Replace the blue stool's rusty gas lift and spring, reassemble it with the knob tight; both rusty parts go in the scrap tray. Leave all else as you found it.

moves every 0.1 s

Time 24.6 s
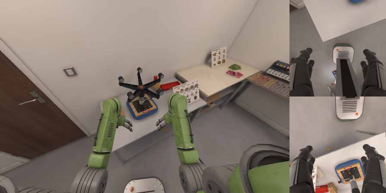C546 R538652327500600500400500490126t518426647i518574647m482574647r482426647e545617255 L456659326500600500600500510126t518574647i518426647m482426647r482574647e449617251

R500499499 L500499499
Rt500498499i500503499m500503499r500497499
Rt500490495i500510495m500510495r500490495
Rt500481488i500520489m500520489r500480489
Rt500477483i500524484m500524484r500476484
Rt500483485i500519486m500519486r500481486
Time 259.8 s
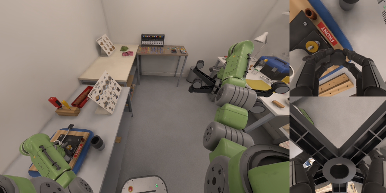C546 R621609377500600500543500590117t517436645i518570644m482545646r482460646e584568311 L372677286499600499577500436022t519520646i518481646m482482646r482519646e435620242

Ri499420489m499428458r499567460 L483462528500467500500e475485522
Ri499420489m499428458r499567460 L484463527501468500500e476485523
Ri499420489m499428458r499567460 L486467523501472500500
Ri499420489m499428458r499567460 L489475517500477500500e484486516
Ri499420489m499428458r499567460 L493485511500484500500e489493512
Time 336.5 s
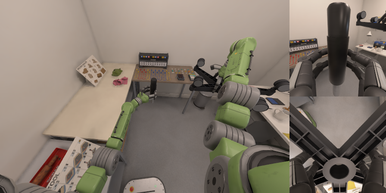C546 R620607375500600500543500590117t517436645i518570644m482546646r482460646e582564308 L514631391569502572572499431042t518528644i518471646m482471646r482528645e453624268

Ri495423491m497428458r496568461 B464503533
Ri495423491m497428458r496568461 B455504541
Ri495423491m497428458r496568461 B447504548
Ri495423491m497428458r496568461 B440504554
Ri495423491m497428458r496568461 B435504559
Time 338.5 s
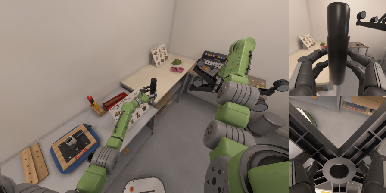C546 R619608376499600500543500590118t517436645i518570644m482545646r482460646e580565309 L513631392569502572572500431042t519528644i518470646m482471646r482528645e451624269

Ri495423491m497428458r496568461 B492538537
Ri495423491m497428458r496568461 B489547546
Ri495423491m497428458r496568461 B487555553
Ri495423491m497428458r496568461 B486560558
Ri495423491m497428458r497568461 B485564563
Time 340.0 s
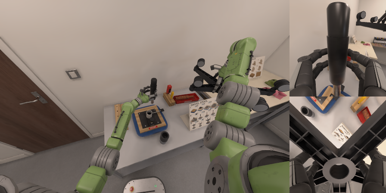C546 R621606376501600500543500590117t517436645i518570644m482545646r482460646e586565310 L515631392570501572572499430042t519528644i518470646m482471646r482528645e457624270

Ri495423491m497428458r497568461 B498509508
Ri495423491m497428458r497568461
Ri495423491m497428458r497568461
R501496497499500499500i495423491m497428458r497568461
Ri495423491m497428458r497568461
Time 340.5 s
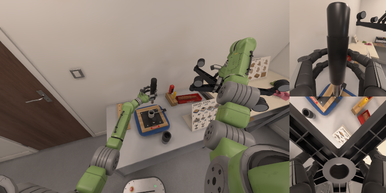C546 R621607376500600500543500590117t517436645i518570644m482545646r482460646e583564310 L514631392569502572572500431042t519528644i518470646m482471646r482528645e454624270

R493491496500500498500i495423491m497428458r497568461
Ri495423491m497428458r497568461
Ri495423491m497428458r497568461
Ri495423491m497428458r497568461
Ri495423491m497428458r497568461
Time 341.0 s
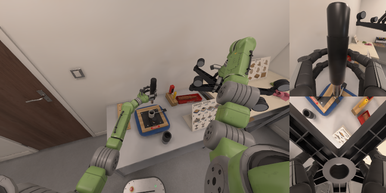C546 R621606376500600500543500590117t517436645i518570644m482545646r482460646e584564310 L514631392569501572572499431042t519528644i518470646m482471646r482528645e455624270

Ri495423491m497428458r497568461
R498496496i495423491m497428458r497568461 L499498497
R496499496i495423491m497428458r497568461e500503503 L497503497e501505503
R495507496i495423491m497428458r497568461e500511503 L496510497e501513503
R496515496i495423491m497428458r497568461e501518503 L497518497e501519504
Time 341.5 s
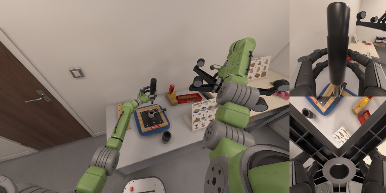C546 R620607376500600500543500590117t517436645i518570644m482545646r482460646e583565310 L514631392569502572572499431042t519528644i518470646m482471646r482528645e454625270

R497521496i495423491m497428458r497568461e501523502 L498523498e501522504
R498520496i495423491m497428458r497568461e501522502 L499523498i501563451m501561449r501439453e501523504
R499518496i495423491m497428458r497568461e501521502 L499521498i501563451m501561449r501439453e501523503
R499515496i495423491m497428458r497568461e501519503 L499518497i501563451m501561449r501439453e501522503
R497516495i495423491m497428458r497568461e501519503 L498519496i501563451m501561449r501439453e501522503
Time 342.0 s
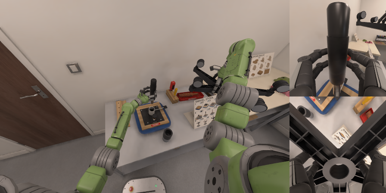C546 R620608376500600500543500590117t517436645i518570644m482545646r482460646e583566310 L514632392569502572572499431042t519528645i518470646m482471645r482528645e454625270

R496515496i495423491m497428458r497568461e500519503 L498517497i501563451m501561449r501439453e501521503
R497516496i495423491m497428458r497568461e501519503 L498519497i501563451m501561449r501439453e501521504
R498515497i495423491m497428458r497568461e501518503 L498519498i501563451m501561449r501439453e501521504
R498512496i495423491m497428458r497568461e501515503 L498515498i501563451m501561449r501439453e501519503
R498504496i495423491m497428458r497568461e501508503 L498506498i501563451m501561449r501439453e501513503
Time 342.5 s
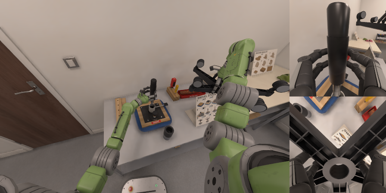C546 R620608376500600500543500590117t517436645i518570644m482545646r482460646e583566310 L514632392569502572572499431042t519528645i518470646m482471645r482528645e454626270

Ri495423491m497428458r497568461 Li501563451m501561449r501439453
Ri495423491m497428458r497568461 Li501563451m501561449r501439453
Ri495423491m497428458r497568461 Li501563451m501561449r501439453
Ri495423491m497428458r497568461 L499498497i501563451m501561449r501439453
Ri495423491m497428458r497568461 Li501563451m501561449r501439453
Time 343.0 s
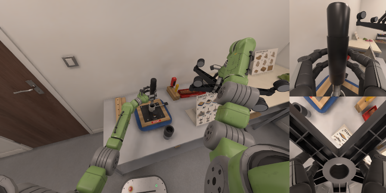C546 R620607376500600500543500590117t517436645i518570644m482545646r482460646e583565310 L514631392569501572572500431042t519528645i518470646m482471645r482528645e454625270

Ri495423491m497428458r497568461 L499500496t499454475i501563451m501561449r501439453
Ri495423491m497428458r497568461 L499503493i501563451m501561449r501439453
Ri495423491m497428458r497568461 L500507491501500499500i501563451m501561449r501439453
Ri495423491m497428458r497568461 L500508492t501454475i501562452m501562449r501439454
Ri495423491m497428458r497568461 L499507494i501562451m501562449r501439454
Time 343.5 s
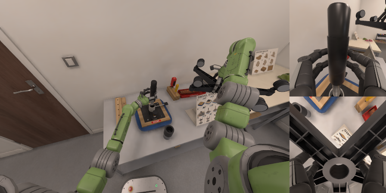C546 R620607376500600500543500590117t517436645i518570644m482545646r482460646e583565310 L514635390569501572572499431042t517528645i518471646m482470645r482528645e454627268

Ri495423491m497428458r497568461 L499502497501500500500i501562451m501562449r501439453
Ri495423491m497428458r497568461 Li501563451m501561449r501439453
Ri495423491m497428458r497568461 Li501562451m501561449r501439453
Ri495423491m497428458r497568461 Li501562451m501561449r501439453
Ri495423491m497428458r497568461 Li501562451m501561449r501439453
Ri495423491m497428458r497568461 Li501562451m501561449r501439453
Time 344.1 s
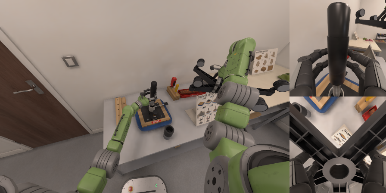C546 R620607376500600500543500590117t517436645i518570644m482545646r482460646e583565310 L514636390569500572572500431042t518528645i518471645m482471645r482528645e454628268

Ri495423491m497428458r497568461 L498496496i501562451m501561449r501439453
Ri495423491m497428458r497568461 L498495496i501562451m501561449r501439453
Ri495423491m497428458r497568461 Li501562451m501561449r501439453
Ri495423491m497428458r497568461 Li501562451m501561449r501439453
Ri495423491m497428458r497568461 Li501562451m501561449r501439453
Ri495423491m497428458r497568461 Li501562451m501561449r501439453
Ri495423491m497428458r497568461 L499502498i501562451m501561449r501439453
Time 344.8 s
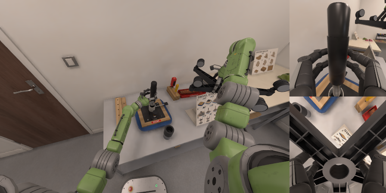C546 R620607376500600500543500590117t517436645i518570644m482545646r482460646e583565310 L514636389569500572572500431042t518528645i518471645m482471645r482528645e454628268

Ri495423491m497428458r497568461 L500509499501500499500i501562451m501561449r501439453
Ri495423491m497428458r497568461 L500516499i501562451m501561449r501439453
Ri495423491m497428458r497568461 L499518498i501562451m501561449r501439453
Ri495423491m497428458r497568461 L499516497i501562451m501561449r501439453
Ri495423491m497428458r497568461 L498510497i501562451m501561449r501439453
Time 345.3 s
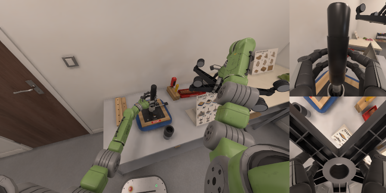C546 R620607376500600500543500590117t517436645i518570644m482545646r482460646e583565310 L515645389569499572572500431042t518528645i518471645m482471645r482528645e455631269

Ri495423491m497428458r497568461 L498506498i501562451m501561449r501439453
Ri495423491m497428458r497568461 L498505498i501562451m501561449r501439453
Ri495423491m497428458r497568461 L499506497i501562451m501561449r501439453
Ri495423491m497428458r497568461 L499507497i501562451m501561449r501439453
Ri495423491m497428458r497568461 L499510497i501562452m501561450r501439454
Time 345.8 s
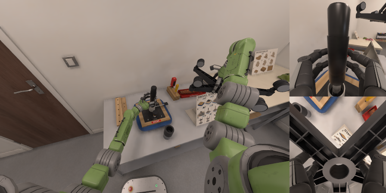C546 R620607376500600500543500590117t517436645i518570644m482545646r482460646e583565311 L515647390569498572572501431042t518528645i518471645m482471645r482528645e455632271

Ri495423491m497428458r497568461 L499513497i501562452m501561450r501439454
Ri495423491m497428458r497568461 L499517497i501562451m501561450r501439454
Ri495423491m497428458r497568461 L498519497i501562451m501561450r501439454
Ri495423491m497428458r497568461 L498519497t500453472m500562454
Ri495423491m497428458r497568461
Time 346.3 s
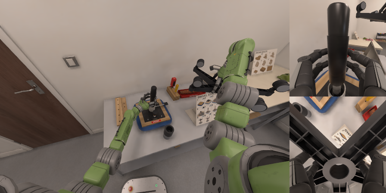C546 R620607377500600500543500590117t517436645i518570644m482545646r482460646e584565312 L515649392569497572572501431042t518528645i518471646m482471645r482528645e455633273

Ri495423491m497428458r497568461
Ri495423491m497428458r497568461
Ri495423491m497428458r497568461
Ri495423491m497428458r497568461 L498519495
Ri495423491m497428458r497568461 L498522495
Ri495423491m497428458r497568461 L498525495
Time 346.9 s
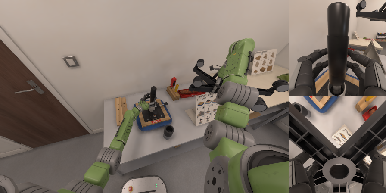C546 R620607377500600500543500590117t517436645i518570644m482545646r482460646e584565312 L515650392569498572572501431042t518528645i518471646m482471645r482528645e455633273

Ri495423491m497428458r497568461 L498526496
Ri495423491m497428458r497568461 L498526496
Ri495423491m497428458r497568461 L498526495
Ri495423491m497428458r497568461 L498526495
Ri495423491m497428458r497568461 L498526495
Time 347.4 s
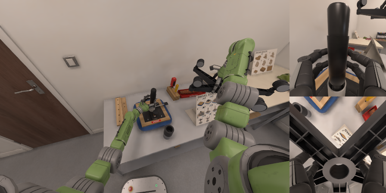C546 R620607377500600500543500590117t517436645i518570644m482545646r482460646e583565312 L515654392569498572572501431042t518528645i518471645m482471645r482528645e456634275

Ri495423491m497428458r497568461 L498523495
Ri495423491m497428458r497568461
Ri495423491m497428458r497568461
Ri495423491m497428458r497568461
Ri495423491m497428458r497568461
Ri495423491m497428458r497568461 L498516495
Ri495423491m497428458r497568461 L498512495
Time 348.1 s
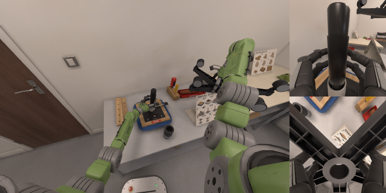C546 R620607377500600500543500590117t517436645i518570644m482545646r482460646e584565313 L515655392569498572572501431042t518528645i518471646m482471645r482528645e456634275

Ri495423491m497428458r497568461 L498507495
Ri495423491m497428458r497568461 L498502495
Ri495423491m497428458r497568461 L498498495
Ri495423491m497428458r497568461 L498494495
Ri495423491m497428458r497568461 L498493495
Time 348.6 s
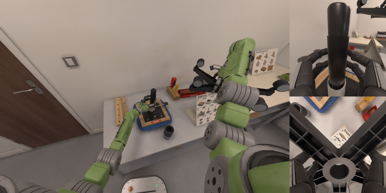C546 R620607376500600500543500590117t517436645i518570644m482545646r482460646e583565310 L515655390569500572572500431041t518528644i518471645m482470645r482528645e455634271

Ri495423491m497428458r497568461 L498493496
Ri495423491m497428458r497568461
Ri495423491m497428458r497568461
Ri495423491m497428458r497568461 L499494498t501456476i500559459m500559460r500442460
Ri495423491m497428458r497568461 Lt501478492i500533488m500532488r500468488
Ri495423491m497428458r497568461 Lt500501500i500500501m500500501r500500501
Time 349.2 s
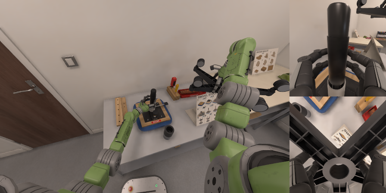C546 R620607376500600500543500590117t517436645i518570644m482545646r482460646e583565310 L515655389569500572572500431042t518528645i518470646m482470645r482528645e455634270

Ri495423491m497428458r497568461 Lm500499500r500501500
Ri495423491m497428458r497568461 Lt500502500i500499500m500499500r500501500
Ri495423491m497428458r497568461 Lt500501500m500499500r500500499
Ri495423491m497428458r497568461 L498503497t500503500i500498499m500498500r500502500
Ri495423491m497428458r497568461 Lt500510501i500490499m500491500r500512500
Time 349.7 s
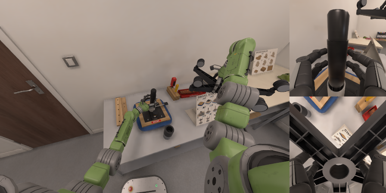C546 R620607376500600500543500590117t517436645i518570644m482545646r482460646e583565311 L515653390569499572572500431049t518532645i518467646m482466646r482531646e455634271

Ri495423491m497428458r497568461 Lt500516502i500482500m500483500r500517501
Ri495423491m497428458r497568461 Lt500518501i500482500m500482500r500519500
Ri495423491m497428458r497568461 Li500489500m500488500r500513500
Ri495423491m497428458r497568461 Lt501506500
Ri495423491m497428458r497568461
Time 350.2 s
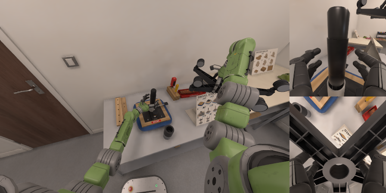C546 R620607376500600500543500590117t517436645i518570644m482545646r482460646e583565311 L515654390569499572572500431088t518552646i518448646m482447646r482552646e455634271

Ri495423491m497428458r497568461
Ri495423491m497428458r497568461
Ri495423491m497428458r497568461
Ri495423491m497428458r497568461
Ri495423491m497428458r497568461 L495498494
Ri495423491m497428458r497568461 L490498488
Ri495423491m497428458r497568461 L482499480
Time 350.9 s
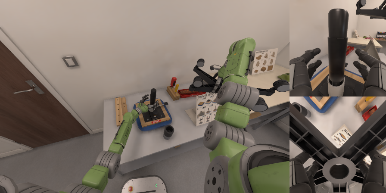C546 R620607376500600500543500590117t517436645i518570644m482545646r482460646e583565310 L513654388569500572572500431089t519553646i518448646m482447646r482553646e454635269

Ri495423491m497428458r497568461 L475498473
Ri495423491m497428458r497568461 L475499471500501500500
Ri495423491m497428458r497568461 L480501473500502500500
Ri495423491m497428458r497568461 L490509470499506501500
Ri495423491m497428458r497568461 L501518464498510502500
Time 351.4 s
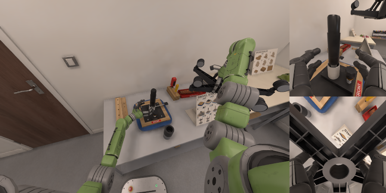C546 R620607376500600500543500590117t517436645i518570644m482545646r482460646e584565311 L504656374572501569569500428089t519553646i518448646m482447646r482553646e449638255

Ri495423491m497428458r497568461 L510526458498514503500
Ri495423491m497428458r497568461 L515531454498516503500
Ri495423491m497428458r497568461 L516533451497516504500
Ri495423491m497428458r497568461 L516535450497516505500
Ri495423491m497428458r497568461 L516534451498515505500
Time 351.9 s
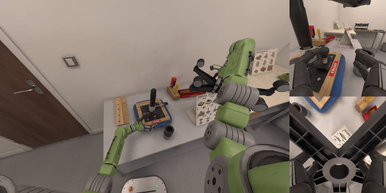C546 R620607376500600500543500590117t517436645i518570644m482545646r482460646e583565311 L513674348588511546546500411089t519553646i518447646m482447646r482553646e448641247

Ri495423491m497428458r497568461 L516536452497515505500
Ri495423491m497428458r497568461 L516534455498513505500
Ri495423491m497428458r497568461 L516531460498511505500
Ri495423491m497428458r497568461 L516525470499508504500
Ri495423491m497428458r497568461 L516516483499505502500
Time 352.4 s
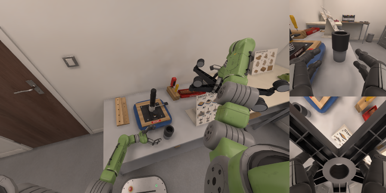C546 R620607376500600500543500590117t517436645i518570644m482545646r482460646e583565311 L522691328594520528529500404089t519553646i518447646m482447646r482553646e449643243

Ri495423491m497428458r497568461 L511507492500502501500
Ri495423491m497428458r497568461
Ri495423491m497428458r497568461
Ri495423491m497428458r497568461
Ri495423491m497428458r497568461
Ri495423491m497428458r497568461
Ri495423491m497428458r497568461 L499499499
Ri495423491m497428458r497568461 L500500500
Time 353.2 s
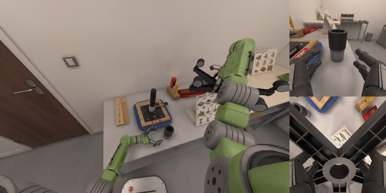C546 R620607376500600500543500590117t517436645i518570644m482545646r482460646e583565311 L524692327594521527528500404089t519553646i518447646m482447646r482553646e449643243

Ri495423491m497428458r497568461
Ri495423491m497428458r497568461 L499499499
Ri495423491m497428458r497568461
Ri495423491m497428458r497568461
Ri495423491m497428458r497568461 L501499499
Ri495423491m497428458r497568461 L510500502
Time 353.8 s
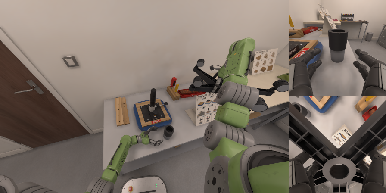C546 R620607376500600500543500590117t517436645i518570644m482545646r482460646e583565311 L525692328594521527528500404089t519553646i518447646m482447646r482553646e449643244

Ri495423491m497428458r497568461 L520502505
Ri495423491m497428458r497568461 L529503507
Ri495423491m497428458r497568461 L532505508
Ri495423491m497428458r497568461 L531504508
Ri495423491m497428458r497568461 L526503506
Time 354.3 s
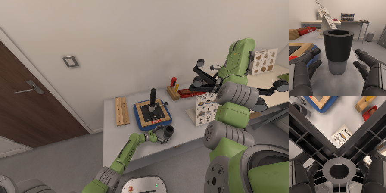C546 R620607376500600500543500590117t517436645i518570644m482545646r482460646e583565311 L541695332594520527528500404089t519553646i518447646m482447646r482553646e455643253

Ri495423491m497428458r497568461 L519502504
Ri495423492m497428458r497568462 L512500502
Ri495423492m497428458r497568462 L505499500
Ri495423491m497428458r497568461
Ri495423491m497428458r497568461
Ri495423491m497428458r497568461
